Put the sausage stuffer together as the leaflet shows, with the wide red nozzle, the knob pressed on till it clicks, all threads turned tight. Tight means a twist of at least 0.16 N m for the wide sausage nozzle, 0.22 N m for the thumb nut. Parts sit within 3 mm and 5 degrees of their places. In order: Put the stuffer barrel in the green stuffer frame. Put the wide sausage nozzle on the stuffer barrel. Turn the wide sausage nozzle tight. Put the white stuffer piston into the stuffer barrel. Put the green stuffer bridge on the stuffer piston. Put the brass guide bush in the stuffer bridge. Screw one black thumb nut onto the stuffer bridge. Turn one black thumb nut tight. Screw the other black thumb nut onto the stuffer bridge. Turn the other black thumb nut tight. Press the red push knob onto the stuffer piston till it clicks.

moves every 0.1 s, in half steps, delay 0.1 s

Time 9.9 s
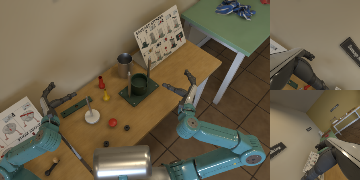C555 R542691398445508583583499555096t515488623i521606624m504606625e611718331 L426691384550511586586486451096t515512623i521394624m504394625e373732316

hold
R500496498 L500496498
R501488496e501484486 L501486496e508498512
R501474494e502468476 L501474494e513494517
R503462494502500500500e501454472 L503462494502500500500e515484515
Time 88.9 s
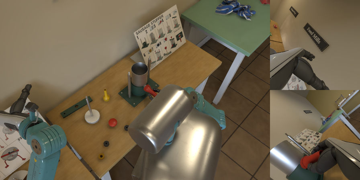C555 R526796451430501571570483569030t514524624i524569625m506569625e600767389 L406642346472511595594486530096t515512623i521394624m504394625e429699280

R500500500570498432500
R500500500550500450500
R500500500525500476500
hold
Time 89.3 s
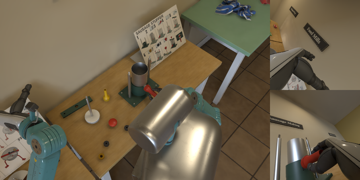C555 R526796450430501571550430550030t515524624i524569625m506569625e598768394 L406642346472511595594486530096t515512623i521394624m504394625e429699280

hold
hold
Rt500505500i499495500m500495500
Rt500510500
Ri500495500m500495500
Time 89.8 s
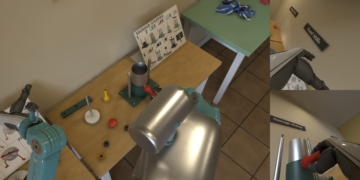C555 R526796450430500571550429550025t515527624i524567626m506567626e598768394 L406642346472511595594486530096t515512623i521394624m504394625e429699280

Rt500499500i500499500m500499500
Rt501511496i499493498m500493497
Rt503524490i498486495m500487494
Rt504534485i497482493m499483492
Rt504532486
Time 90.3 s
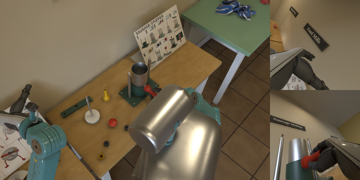C555 R526796451430500571550429550018t515531624i523564625m506564625e598768394 L406642345472511595594486530096t515512623i521394624m504394625e429699280

Ri497482494m499483493
Rt504532486
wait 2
R500500500488500510500
R500500500478500522500
R500500500472500527500
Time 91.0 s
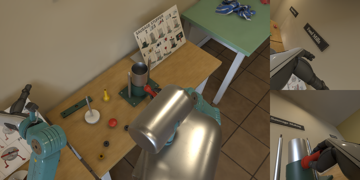C555 R526795450430500571555437555018t513531624i524563625m506565625e598768393 L406642345472511595594486530096t515512623i521394624m504394625e429699280

R500502500472500527500t506531487i498484494
R502502500473500525500
R502504500471500525500t509529488i497485495e509494496
R500502500471500527500t511528488i497487495m499483492
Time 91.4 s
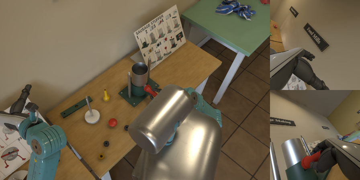C555 R526795450430500571565460564017t509532623i525562625m506565626e600767390 L406642345472511595594486530096t515512623i521394624m504394625e429699280

R498502500472500527500
R500502500478500520500t514527489
R500504500485498514500
R500504500488498512500
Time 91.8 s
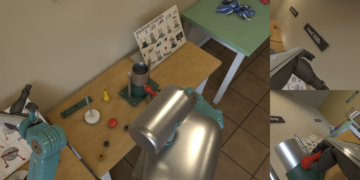C555 R526795451430500571570479569017t508532623i525561625m506565625e601766389 L406642345472511595594486530096t515512623i521394624m504394625e429699280

R500502500488500510500t515528489
R500502500488500510500
R500500500502500498500t517528489
hold
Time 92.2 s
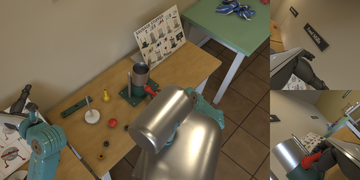C555 R526795451430500571570484569016t508532623i525561624m506565625e601766389 L406642345472511595594486530096t515512623i521394624m504394625e429699280

Rt518528488i496488496
hold
Rt518529488
Rt513519494i498491497m500489495
Rt503505499i500498499m500497499
Rt500499500i500501500m500501500
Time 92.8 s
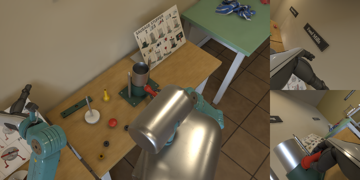C555 R526795451430500571570482569018t508531623i525562625m507566626e601766389 L406642345472511595594486530096t515512623i521394624m504394625e429699280

Rt500499500i500502500
Rt501498500i499502500m500501500
Rt501498500i500502500m500502500
Rt503492500i499506500m500506499
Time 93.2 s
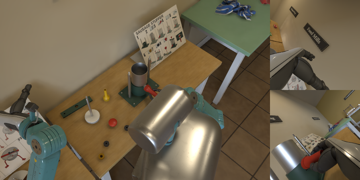C555 R526795451430500571570483569023t508529623i525565625m506568626e601766389 L406642346472511595594486530096t515512623i521394624m504394625e429699280

Rt504492501i499508500
Rt505494501m500503500
Rt504498501i499502500
hold
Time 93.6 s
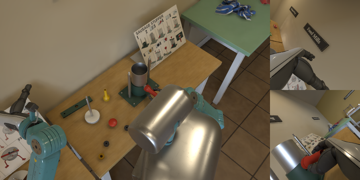C555 R526795451430500571570483569037t513521624i524573625m506573625e601766389 L406642346472511595594486530096t515512623i521394624m504394625e429699280

hold
R513500486t501496500i500504500m500503500
R528500473t501491500i500509500m500509500
R542502459t501486500i500514500m500514500
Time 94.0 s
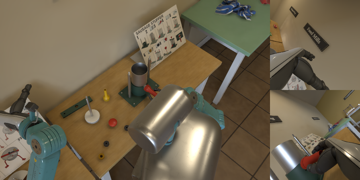C555 R529795448430500571570483569044t515518624i524576625m506576626e603765387 L406642346472511595594486530096t515512623i521394624m504394625e429699280

R547500454t500487500i500513500m500513500
R548500450t500491500
R546500452
R536494460500494500500e526470493
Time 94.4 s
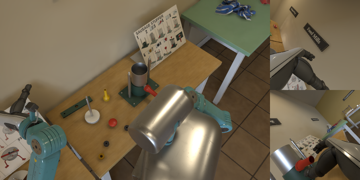C555 R539795438430500571570483569069t515505625i524589625m507589626e609759382 L406642346472511595594486530096t515512623i521394624m504394625e429699280

R518486469502490500500e523472506
R493472480504484503500
R472460489503478505500
R448446496505470507500
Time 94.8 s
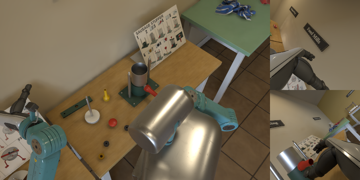C555 R538790433422498563562483576070t515504625i524589625m507589626e613753384 L406642346472511595594486530096t515512623i521394624m504394625e429699280

R429436501506466509500
R418434503506464509500
R414434504508464510500
R411434506509464508500
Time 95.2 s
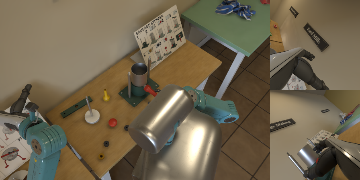C555 R521776432410490542543482589070t515504625i524589625m507589626e613752395 L406642346472511595594486530096t515512623i521394624m504394625e429699280

R411436506509464508500
R410438503509464508500e472504572
R408440503509464506500
R406442503509462504500
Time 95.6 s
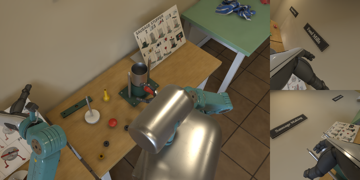C555 R502763432403484516520478596070t515504625i524589625m507589626e608753409 L406642346472511595594486530096t515512623i521394624m504394625e429699280

R404446500509462504500
R405448498510462502500
R405450498510462502500
R407454499510462500500
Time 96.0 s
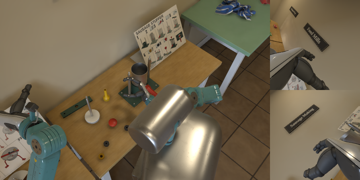C555 R482752431403481488494471596070t515504625i524589625m507589626e597754423 L406642346472511595594486530096t515512623i521394624m504394625e429699280

R407458497511462498500
R407460495511464496500
R408462493511464496500
R410468489511464494500
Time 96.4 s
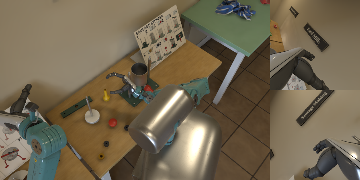C555 R463743429409484461469464588070t515504625i524589625m507589626e583754435 L406642346472511595594486530096t515512623i521394624m504394625e429699280

R413472486514464490500
R416476482514464488500
R418480481515466486500
R421486475515468485500
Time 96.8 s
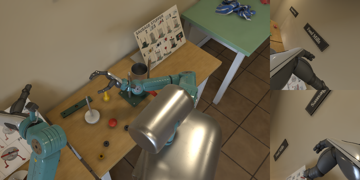C555 R446738424422496438445459573070t515504625i524589625m507589626e567751444 L406642346472511595594486530096t515512623i521394624m504394625e429699280

R426490470516470481500
R437496466515474476500
R448502462515478472500
R464506455514486468500
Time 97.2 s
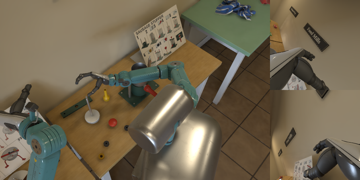C555 R433737416436514425426462556070t515504625i524589625m507589626e552740452 L406642346472511595594486530096t515512623i521394624m504394625e429699280

R483508450515494464500
R505508450511506463500
R522502459509516465500
R530494469506524469500
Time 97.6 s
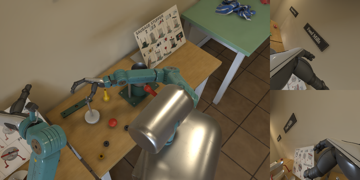C555 R433739406441535428420477555070t515504625i524589625m506589626e548753445 L406642346472511595594486530096t515512623i521394624m504394625e429699280

R533488474503528472500
R532482480501530474500
R532474482499530475500
R525468484498528479500
